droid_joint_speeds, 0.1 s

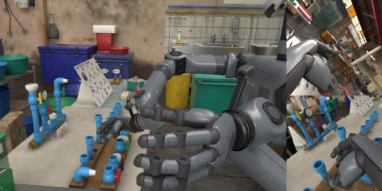R joints 87 32 -86 88 -148 92 -8, 657 -19 72, 77 21 -61, 27 -96 1, 46, tips 17 16 123, 26 78 125, 6 78 124, -13 41 67. L joints -9 40 22 135 -13 -59 140, 496 504 343, 100 0 7, 0 -100 1, 96, tips 17 13 122, 29 -106 123, 6 -107 125, -18 -107 121. Torso joints 548. Base. Camera 500 805 479, 1 -96 -29, -100 -2 2

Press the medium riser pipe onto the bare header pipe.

[0.00, -0.01, 0.00, 0.00, 0.00, 0.01, 0.00, 0.53, 0.000, 0.000, 0.000, 0.000, 0.000, 0.000, 0.000, 0.000, 0.000, 0.000, 0.000, 0.000, 0.00, 0.00, 0.01, 0.00, 0.01, 0.01, 0.00, 0.00, 0.000, 0.000, 0.000, 0.000, 0.000, 0.000, 0.000, 0.000, 0.000, 0.000, 0.000, 0.000, 0.000, 0.000, 0.000, 0.00]
